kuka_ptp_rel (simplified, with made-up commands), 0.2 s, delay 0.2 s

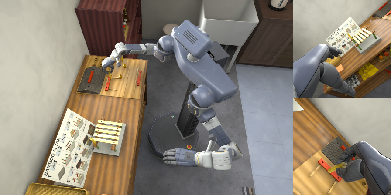R joints 86 53 -69 112 44 -85 22, 444 -397 207, 0 -1 -100, 97 -25 0, 9, tips 15 34 124, 23 57 125, 6 58 125, -10 43 56, -22 42 51. L joints 100 70 -38 101 113 -104 -31, 313 408 395, 19 -15 -97, -77 60 -24, 96, tips 15 12 123, 21 -106 124, 4 -106 125, -13 -107 122, -28 -104 102. Torso joints 623. Base. Camera 550 594 1374, -20 -49 -85, -92 38 0

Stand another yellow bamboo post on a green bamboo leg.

R: PTP_REL {A1 -9.36, A2 1.82, A3 0.07, A4 0.88, A5 -2.93, A6 -4.15, A7 8.81}
R: GRIP(0.0)
R: SET_middle({middle_x 0.1, middle_y 0.9, middle_z 1.0})
L: PTP_REL {A1 -0.03, A2 0.14, A3 0.07, A4 -0.07, A5 0.10, A6 -0.02, A7 0.07}
SET_torso({t1 -0.8})
